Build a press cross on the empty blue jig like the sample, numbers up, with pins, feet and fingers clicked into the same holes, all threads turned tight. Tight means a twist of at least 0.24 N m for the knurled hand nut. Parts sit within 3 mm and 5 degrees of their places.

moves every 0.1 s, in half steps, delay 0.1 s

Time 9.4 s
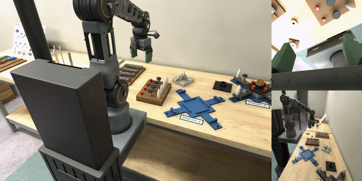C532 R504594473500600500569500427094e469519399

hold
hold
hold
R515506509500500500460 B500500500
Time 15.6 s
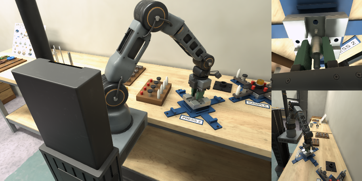C532 R573636441500600500545500410023e511531418

hold
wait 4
R500500496
R502514494
R502518496
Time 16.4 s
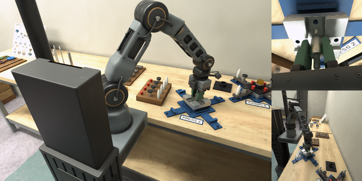C532 R573638441500600500545500410023e512532418

R500514500
R498508500
R500506500
R500498498
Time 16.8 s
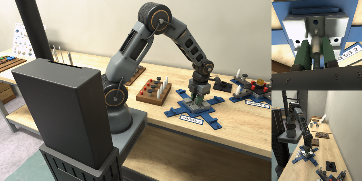C532 R573643441500600500545500411024e515534419

R498498498
hold
hold
R500490500500500500500
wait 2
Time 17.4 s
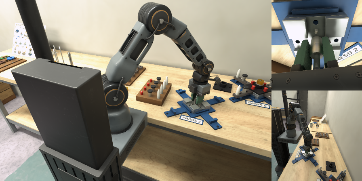C532 R573643441500600500545500411023e515534419

hold
R500488500
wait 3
R498500500500500500510
R498500500500500500508
hold
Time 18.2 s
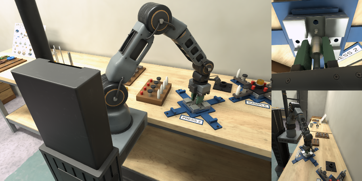C532 R573643441500600500545500411023e515534420

hold
hold
hold
R500498498
R500486498
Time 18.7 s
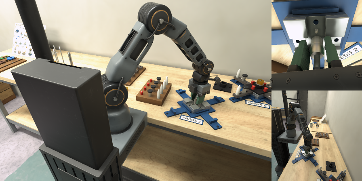C532 R573642441500600500545500411031e515534420

R500468500
R498438500
R492416508500502500510
R468422536500510500500
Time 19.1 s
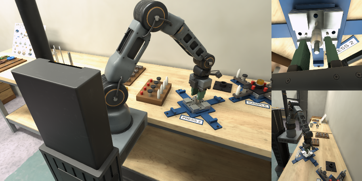C532 R573633441500600500545500411031e511531418

R442446567500518500500
R425474586500522500500
R418496591500524502500
R418508593500522502500
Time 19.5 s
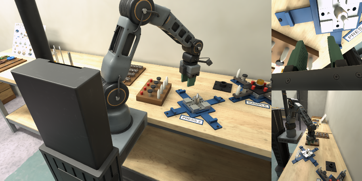C532 R560623456501600500532500405041e500526419

R418512593500522500500
R416512593500522500500
R416512593500522502500
R418514595502522502500
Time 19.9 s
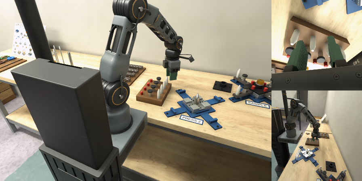C532 R542625476500600499516499401041e494525426

R418514595502524500500
R418514595500524500500
R418512595500522500500
R418514595502522500500
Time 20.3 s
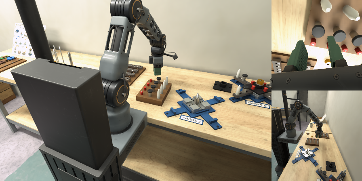C532 R527627494500600499501499400041e490528435

R418514595502522500500
R418514595500522502500
R418514595500522502500
R418514595502522500500
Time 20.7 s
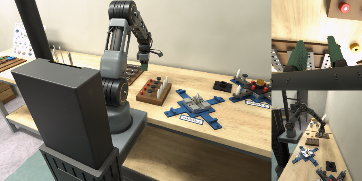C532 R507630517500600499483499401041e486533447

R418514595502522500500
R418518595500522500500
R420524591500522500500
R431532580502520500500
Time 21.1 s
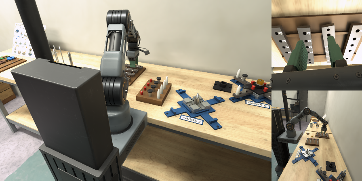C532 R490633537500600499467499406041e480544460

R448538563502516500500
R470536538502512500500
R485530519502508500500
R496518508
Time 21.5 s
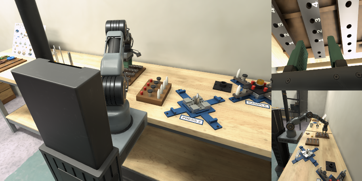C532 R480640549501600500457500410041e475556470

hold
hold
hold
hold
R500500500
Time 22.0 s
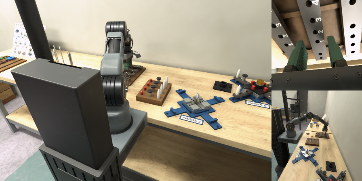C532 R479642549500600500456501410041e475557471

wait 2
R500512500498500502500
R498522498
R498524500
R498518500500500500479
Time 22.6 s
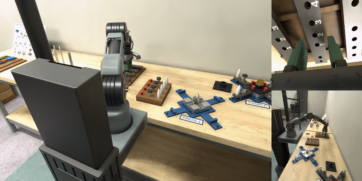C532 R479644549500600499456499410041e475559472

R500514500
hold
hold
hold
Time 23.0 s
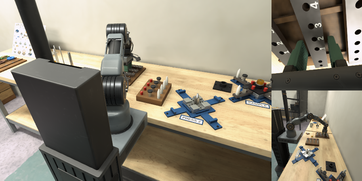C532 R479647549500600499456499410037e475560473

R500500500
hold
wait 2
R500480500
R504458496500498500500
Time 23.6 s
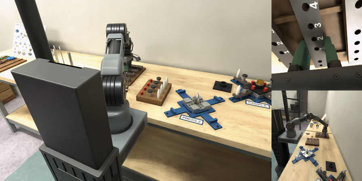C532 R479647549500600499456499410030e475560473

R529436476500492500500
R557428449500486500500
R580440427500484500500
R593460415500482500500
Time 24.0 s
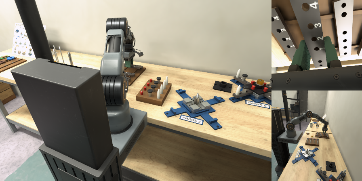C532 R485636544499600500461499408030e477551467

R597476412498480500500
R600482410498480500500
R600484410500482500500
R602484410500482498500
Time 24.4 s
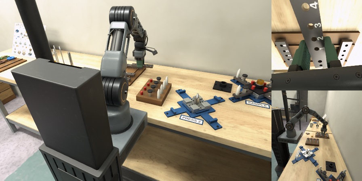C532 R505630525499600499475499403030e485538454

R602484410498480498500
R600484410498480500500
R600484410498482500500
R602486410500482500500
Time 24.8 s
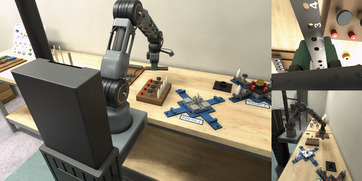C532 R527626506500600499489499401030e492532442

R602486410500480500500
R602484410498480498500
R602484410498482498500
R602484410500482500500
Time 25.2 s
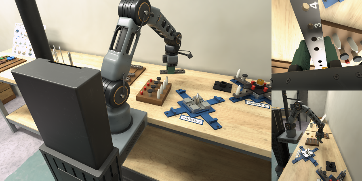C532 R548624486500600499503499400030e498530433

R602484410500480500500
R601486412500480498500
R601490412498482498500
R601498412498482500500
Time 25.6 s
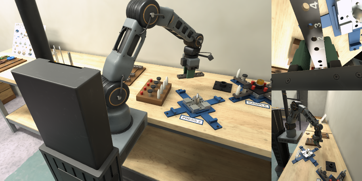C532 R567621469500600499516499401030e506531426

R595520417500480500500
R582546429500482498500
R549566457500490498500
R519574485
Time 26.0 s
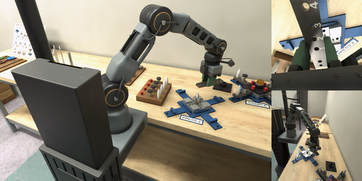C532 R589625449500600498531499405030e518537422

R502562500498498498500
R500542502
R500522500
R500514500
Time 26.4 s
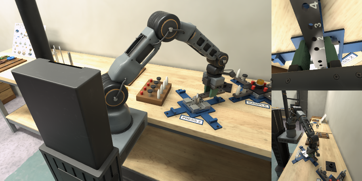C532 R591638447501600498533498406030e524542423

R500508500
R500504500
R500502500
hold
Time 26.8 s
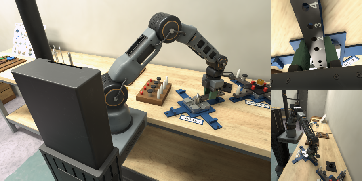C532 R591641447501600498533498406030e525543423

R500500500
hold
hold
hold
R498508500502500500500
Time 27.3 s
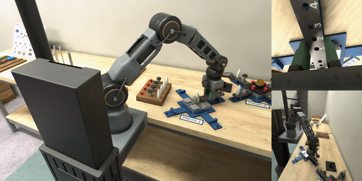C532 R592642447501600498533498405030e525544423

R498518500
R498522500
R500518500
hold
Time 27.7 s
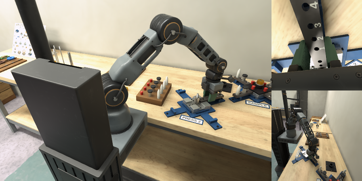C532 R591645447500600499533499405030e526545424

R498502500
R500502500500502502500
hold
hold
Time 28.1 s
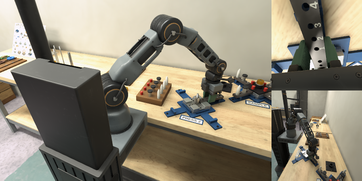C532 R591646447501600499532499405030e526545424

R500498500500500500500
hold
hold
hold
R500500500500500500510
R500500500500500500508
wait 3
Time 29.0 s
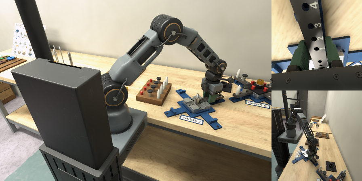C532 R591646447501600499532499405037e526545424

hold
hold
R500484500500500502500
R498464502500500502504
R485436515500504500500
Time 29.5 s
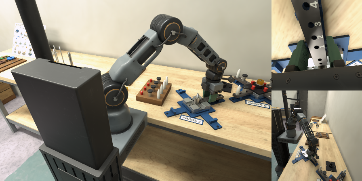C532 R591645447500600499532499405038e526545424

R468416534500512500500
R444426561500516500500
R425452582500516500500
R414476593500516502500
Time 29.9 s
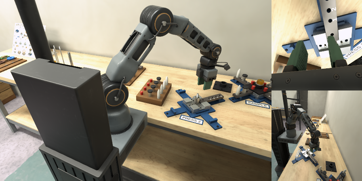C532 R582629457500600499524499403042e517537424

R412490595500516502500
R412500595500516500500
R412502597500516500500
R412502597500516500500
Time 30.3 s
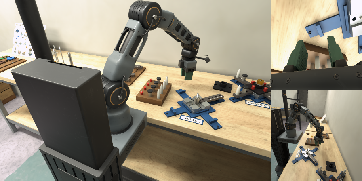C532 R566626475500600499513499401042e507533431

R412502597502518500500
R412502599502518500500
R412502599500516502500
R412504597500516502500
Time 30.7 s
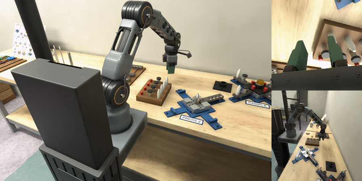C532 R545627499500600499499499400042e500534439

R414504597502516500500
R412502597502516500500
R412502599502516500500
R412502599500516500500
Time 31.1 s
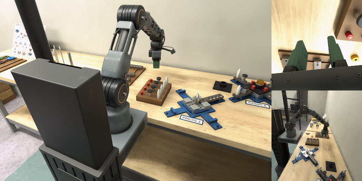C532 R526627520500600499487499401042e494538450

R414502597500516500500
R414504597502516500500
R412506599502518500500
R414514599502518500500
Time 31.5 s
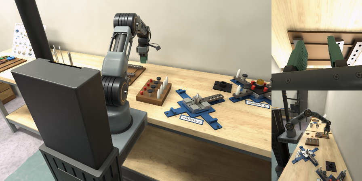C532 R507628541501600499474500403042e487548462

R416524595502516500500
R429540580500514502500
R446556563500512502500
R470556538502510500500
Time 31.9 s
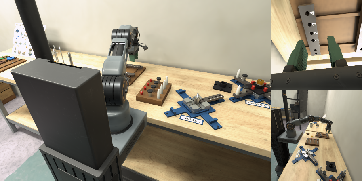C532 R490634560500600499463499407042e480568476

R487544517502506500500
R498522506
R502510502
hold
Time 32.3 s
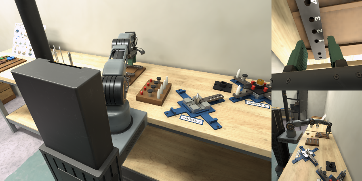C532 R487642564500600500459500409042e478581480

hold
R500510498
R500520498500502500500
R500522500
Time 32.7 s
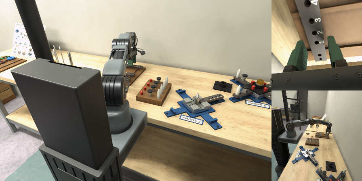C532 R487643563500600500459500409042e479581480

R500518500500500500479
R500512500
hold
hold
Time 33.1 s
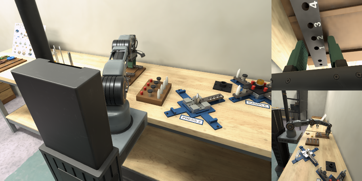C532 R487647563500600500459500409042e479582480

hold
hold
hold
hold
R500484500
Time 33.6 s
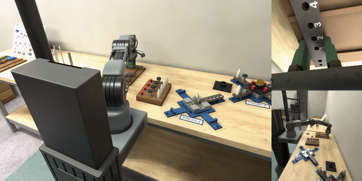C532 R487647563500600500459500409030e479582480

R504466496500496500500
R522440475500476500500
R541426446500456500500
R561434419500444500500
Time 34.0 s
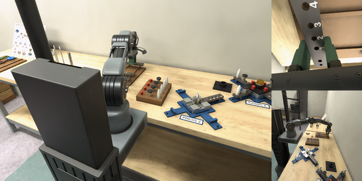C532 R490639560500600500471500404030e479575478

R572454404500440500500
R578472396500438500500
R580480393500438500500
R582484393498438500500
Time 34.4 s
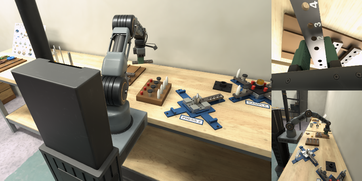C532 R505630539500600501516501401030e485550464

R582486395498436498500
R582486395498436498500
R580486395500438500500
R580486397500438500500
